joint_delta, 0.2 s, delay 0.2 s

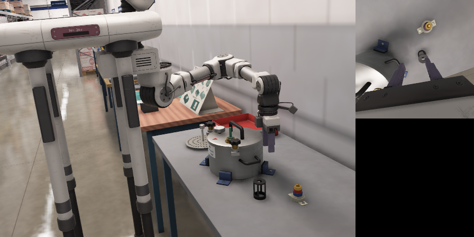R joints -26 98 91 122 84 85 97, 575 -238 186, 0 0 -100, -23 -97 0, 52. Torso joints 686. Base. Camera -26 -1242 660, 25 92 -29, 95 -29 -9

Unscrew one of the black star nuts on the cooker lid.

R357519421649442528604500 T498 B500500500
